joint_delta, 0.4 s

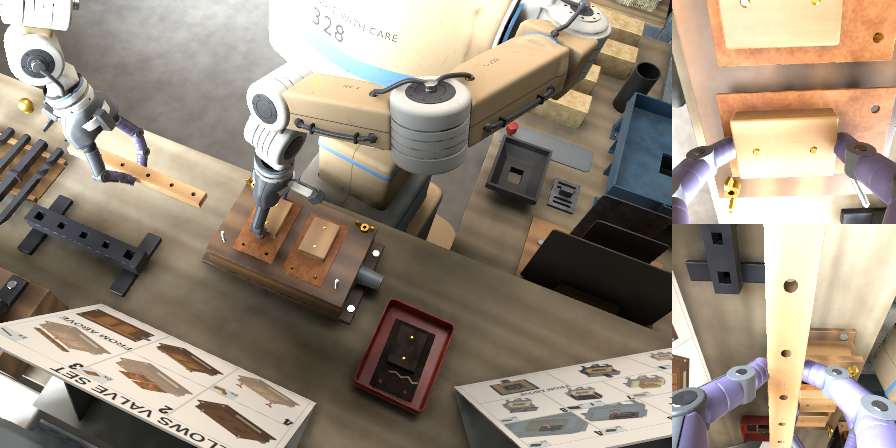R joints 121 32 -124 88 -56 38 -36, 443 -220 202, -5 34 -94, -99 -13 1, 17, tips 0 -16 145, 0 17 146. L joints 103 -11 -106 85 -67 11 16, 344 -25 104, 2 -9 -100, 99 15 0, 65, tips 0 42 146, 0 -40 146. Torso joints 498. Base. Camera 735 312 984, -43 -23 -87, -53 85 4

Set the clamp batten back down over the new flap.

R500500500500500500500485t500529484i500456470 L487498491496507489497486t500470493i500543486 B500500500
